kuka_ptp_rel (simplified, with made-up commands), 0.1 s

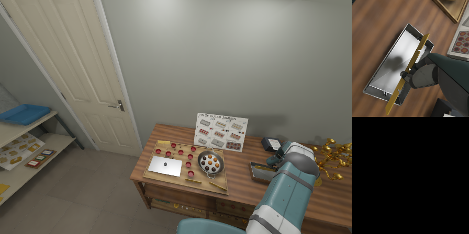R joints 36 71 54 50 -112, 583 -420 84, -8 -63 -77, 25 74 -63, 0, tips 36 52 117, 21 48 121, 6 40 64. Torso joints 747. Base. Camera 24 191 890, 76 16 -63, 21 -98 0

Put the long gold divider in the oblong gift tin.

PTP_REL {A1 -0.05, A2 -0.32, A3 1.27, A4 -0.93, A5 0.81}
